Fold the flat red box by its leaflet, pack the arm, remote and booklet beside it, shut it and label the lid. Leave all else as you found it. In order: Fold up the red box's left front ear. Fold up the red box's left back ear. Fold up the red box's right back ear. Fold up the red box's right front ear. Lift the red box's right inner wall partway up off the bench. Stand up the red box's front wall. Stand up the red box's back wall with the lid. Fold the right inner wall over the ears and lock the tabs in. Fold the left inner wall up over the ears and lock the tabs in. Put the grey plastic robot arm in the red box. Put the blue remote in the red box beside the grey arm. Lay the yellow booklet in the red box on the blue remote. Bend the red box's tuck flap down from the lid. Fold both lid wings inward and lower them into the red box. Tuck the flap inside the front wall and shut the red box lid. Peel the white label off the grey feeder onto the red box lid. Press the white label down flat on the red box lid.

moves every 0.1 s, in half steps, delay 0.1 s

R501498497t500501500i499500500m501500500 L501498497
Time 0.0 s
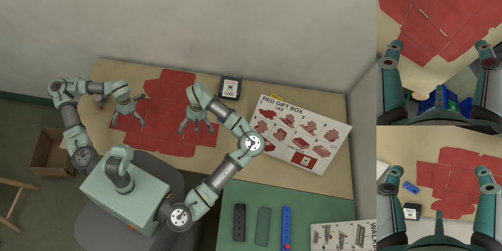C561 R515795420500600500413500550142t500418647i571541647m429541647e565748372 L434817441500600500587500450142t500582647i571459647m429459647e365770446

R509510509500492500500t500509500i492496500m508496500 L505496498500482500500
R521530528500478500500t500512500i490494500m510494500 L511494499501454502500
R535552548500464500500t500511500i491494500m509494500 L517494499501428502500
R543566562500454500500t500508499i491495499m509495499 L520494500499416503500
R547574569502448499500t500506500i491495500m509495500 L522494499499412503500
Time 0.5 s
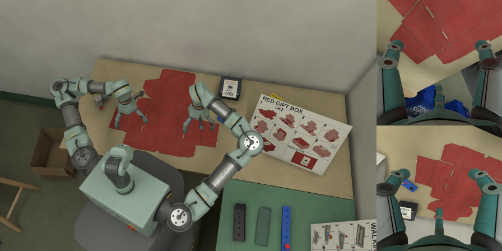C561 R519801426500600499407500538122t500431647i560535647m440535647e564750373 L435816441499600500597501476142t500582647i571459647m429459647e367771447

R548574571502448499500t500505500i491495500m509495500 L522492499499410503500
R544568563502452499500t500506500i490494500m510494500 L522492499501410502500
R540558554502458499500t500507500i491495500m509495500 L522494499501410502500
R527540536502470499500t500508500i496498500m504498500 L520494500501412502500
R515520519t500508500i497498500m503498500 L520494500499412503500
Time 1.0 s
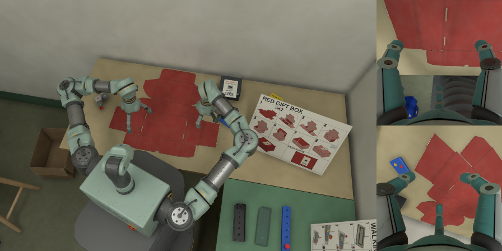C561 R528816440500600499400500503094t500441647i546527647m454527647e562758377 L440816442498600499592502540142t500582647i571459647m429459647e373774449

Rt500501500i499499500m501499500 L520492500499412503500
Rt500502500i490494499m510494499 L522492499501412502500
Ri499499500m501499500 L522494499501410502500
Rt500504500 L522494499500410500500
Rt500504500 L520494500497410499500e520506504
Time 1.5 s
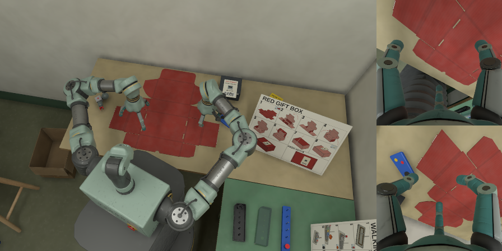C561 R529818442500600500400500499084t500447647i542524647m458524647e561759378 L445815442499600497542503591142t500582647i571459647m429459647e380778452

L520494500497412499500e515504504
L520492500497412499500e515502504
L520494500497412499500e515506504
L520492500497410499500e517504503
L520492500498410501500e515500504
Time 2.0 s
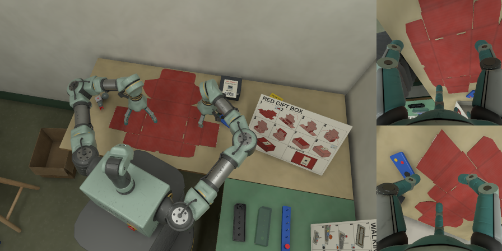C561 R529818442500600500400500499084t500450647i544525647m456525647e561759378 L448814443502600495485505599142t500582647i571459647m429459647e382779452

L522492499498412501500
L522494499498412501500e518508505
L522494499499412498500e515510504
L520494500499410498500e512502503
L515494500499428498500e510498502
